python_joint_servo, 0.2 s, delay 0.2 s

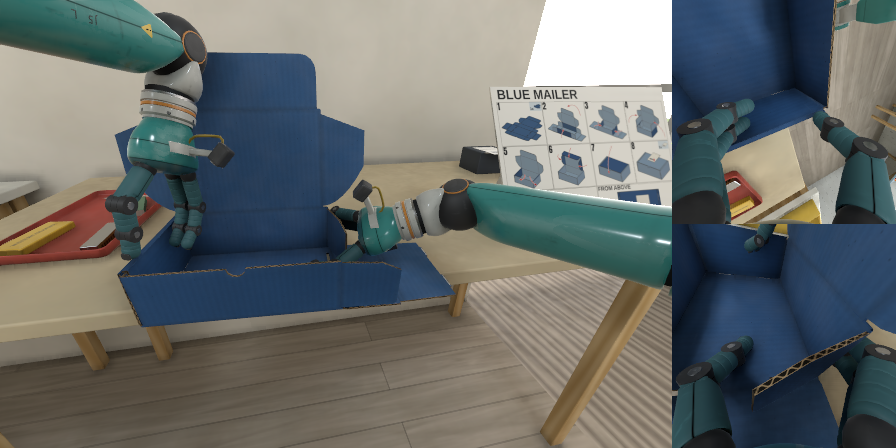R joints 48 32 -36 64 112 -46 -1, 590 -53 825, 31 87 -38, 94 -24 23, 75, tips 0 -44 145, 12 51 146, -12 46 147. L joints 92 23 -78 38 -89 104 -165, 540 146 888, -33 19 -92, -88 27 38, 68, tips 0 42 146, 12 -40 147, -12 -47 148. Torso joints 475. Base. Head -11 26. Camera 196 -17 1060, 88 -17 -44, -19 -98 0
right.servo_j([0.832, 0.562, -0.620, 1.124, 1.949, -0.806, -0.019])
right.gripper.move(0.075)
right.move_thumb(0.000, -0.044, 0.145)
right.move_index(0.012, 0.051, 0.146)
right.move_middle(-0.012, 0.046, 0.147)
left.servo_j([1.602, 0.402, -1.357, 0.660, -1.545, 1.816, -2.882])
left.gripper.move(0.068)
left.move_thumb(0.000, 0.042, 0.146)
left.move_index(0.012, -0.040, 0.147)
left.move_middle(-0.012, -0.047, 0.148)
torso.move(0.475)
base.move(0.000, 0.000, 0.000)
head.move(-0.191, 0.454)

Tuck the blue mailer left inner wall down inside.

right.servo_j([0.823, 0.554, -0.637, 1.110, 1.910, -0.783, -0.056])
right.gripper.move(0.079)
right.move_thumb(0.000, -0.050, 0.146)
right.move_index(0.012, 0.046, 0.147)
right.move_middle(-0.012, 0.047, 0.147)
left.servo_j([1.545, 0.720, -1.233, 1.167, -1.489, 1.676, -2.599])
left.move_thumb(0.000, 0.042, 0.145)
left.move_index(0.012, -0.041, 0.147)
left.move_middle(-0.012, -0.042, 0.147)
